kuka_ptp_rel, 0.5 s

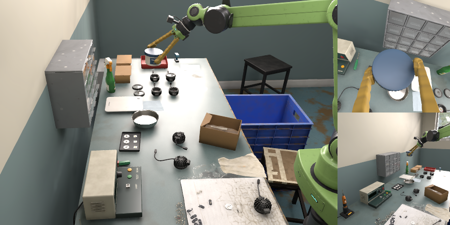R joints 38 16 103 32 53 106, 778 -441 437, 73 -4 -69, 27 -90 34, 84. Torso joints 186. Camera 847 888 967, -9 -84 -53, -100 9 2

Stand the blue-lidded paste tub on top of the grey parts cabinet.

PTP_REL {A1 -5.55, A2 8.72, A3 -5.70, A4 -7.60, A5 -8.68, A6 15.01}
GRIP(70.0)
